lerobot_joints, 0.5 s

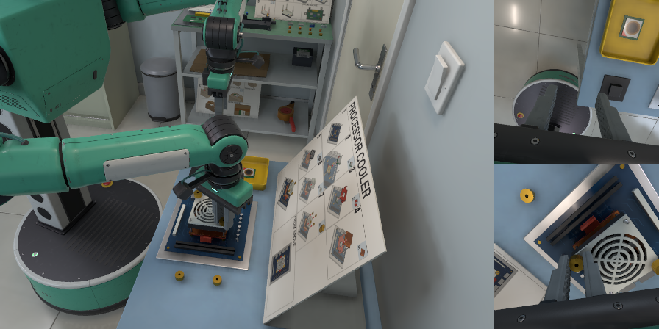R joints 95 35 -97 79 -86 87 -30, 696 -225 79, 0 -1 -100, -96 29 -1, 16. L joints 103 29 -96 103 101 -87 88, 552 73 139, 0 -1 -100, 25 -97 1, 48. Torso joints 502. Camera 909 -685 675, -26 71 -66, 93 37 4
{"right_j1.pos": 95.1, "right_j2.pos": 34.8, "right_j3.pos": -97.2, "right_j4.pos": 78.6, "right_j5.pos": -85.7, "right_j6.pos": 86.6, "right_j7.pos": -30.0, "right_grip.pos": 15, "left_j1.pos": 102.7, "left_j2.pos": 28.6, "left_j3.pos": -95.9, "left_j4.pos": 102.7, "left_j5.pos": 100.9, "left_j6.pos": -87.1, "left_j7.pos": 88.1, "left_grip.pos": 44, "t1.pos": 502.4}

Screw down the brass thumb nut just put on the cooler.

{"right_j1.pos": 96.1, "right_j2.pos": 34.8, "right_j3.pos": -99.0, "right_j4.pos": 78.7, "right_j5.pos": -84.9, "right_j6.pos": 85.6, "right_j7.pos": 36.8, "right_grip.pos": 9, "left_j1.pos": 102.6, "left_j2.pos": 28.6, "left_j3.pos": -95.9, "left_j4.pos": 102.7, "left_j5.pos": 100.9, "left_j6.pos": -87.1, "left_j7.pos": 88.1, "left_grip.pos": 44, "t1.pos": 503.4}
